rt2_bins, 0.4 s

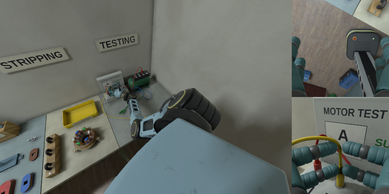R 652 -392 116, 100 -2 4, -2 -100 3, 5, tips 19 -11 108, 19 10 108, -19 10 107, -19 -10 107. L 474 309 291, 0 0 -100, 0 -100 0, 112, tips 19 66 131, 19 -66 131, -19 -66 131, -19 66 131. Base. Head -57 49. Camera 97 -65 663, 36 -55 -76, -84 -55 0

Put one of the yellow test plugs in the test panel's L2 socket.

0 128 128 128 128 128 128 196 128 124 128 128 130 128 128 130 128 128 126 128 128 128 128 128 128 128 0 128 128 128 128 128 128 128 128 128 128 128 128 128 128 128 128 128
